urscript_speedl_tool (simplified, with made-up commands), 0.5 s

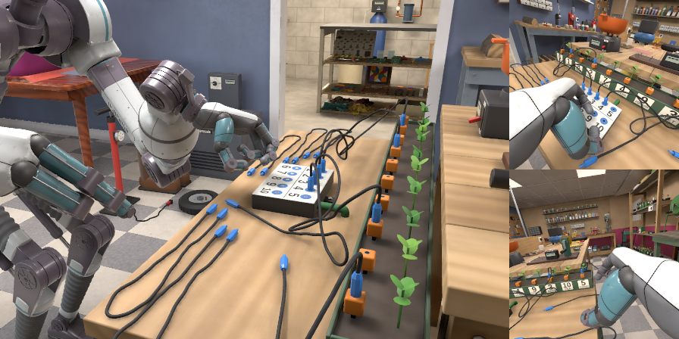R -180 219 448, 61 69 39, 72 -29 -63, 50, tips 22 10 153, 21 107 155, 9 54 92. L 0 332 848, 35 77 -54, -84 0 -55, 16, tips 24 -32 133, 26 -83 135, 9 -54 93. Base. Camera 409, 0 37 93, 100 0 0

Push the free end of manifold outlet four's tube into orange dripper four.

right: speedl(in_tool([-0.008, -0.045, -0.026, 0.30, -0.05, 0.16]), a=5)
right: rq_move(148)
right: set_thumb([0.000, 0.000, 0.000])
right: set_index([0.000, 0.000, 0.000])
right: set_middle([0.000, 0.000, 0.000])
left: speedl(in_tool([0.000, 0.000, 0.000, 0.00, 0.00, 0.00]), a=5)
left: rq_move(219)
left: set_thumb([0.000, 0.000, 0.000])
left: set_index([0.000, 0.000, 0.000])
left: set_middle([0.000, 0.000, 0.000])
set_base([0.000, 0.000, 0.000])
